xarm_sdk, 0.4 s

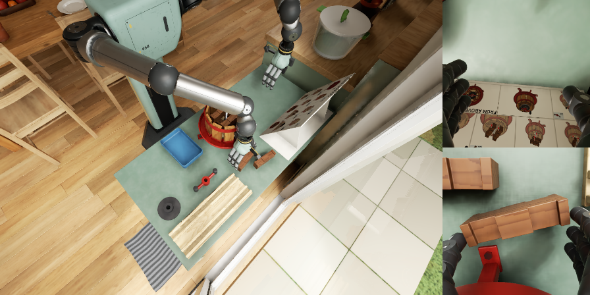R 682 8 35, 10 0 -99, -7 -100 -1, 115, tips 0 -67 145, 23 67 147, 0 66 147, -23 66 146. L 545 362 194, 0 0 -100, -2 100 0, 108, tips 0 64 145, 23 -62 146, 0 -62 147, -23 -62 146. Base. Camera 883 -359 912, -31 33 -89, 70 71 2
right.set_servo_cartesian([682.5, 7.7, 34.5, -179.7, -5.7, -3.9])
right.set_gripper_position(778)
right.move_thumb(0.0, -67.4, 145.1)
right.move_index(23.0, 67.0, 146.9)
right.move_middle(0.0, 65.7, 146.6)
right.move_ring(-23.0, 65.6, 146.5)
left.set_servo_cartesian([544.5, 361.5, 193.9, 180.0, 0.2, -178.7])
left.set_gripper_position(731)
left.move_thumb(0.0, 64.1, 144.7)
left.move_index(23.0, -62.1, 146.2)
left.move_middle(0.0, -62.1, 146.6)
left.move_ring(-23.0, -62.0, 146.4)
base.move(0.0, 0.0, 0.0)

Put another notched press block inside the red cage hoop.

right.set_servo_cartesian([682.1, 5.9, 33.9, -179.7, -5.8, -3.9])
right.set_gripper_position(696)
right.move_thumb(0.0, -68.8, 144.8)
right.move_index(23.0, 65.3, 146.9)
right.move_middle(0.0, 51.3, 146.6)
right.move_ring(-23.0, 51.3, 146.4)
left.set_servo_cartesian([544.6, 361.5, 193.8, 179.9, 0.2, -178.6])
left.move_thumb(0.0, 64.2, 144.7)
left.move_index(23.0, -62.3, 146.2)
left.move_middle(0.0, -62.2, 146.5)
left.move_ring(-23.0, -61.7, 146.2)
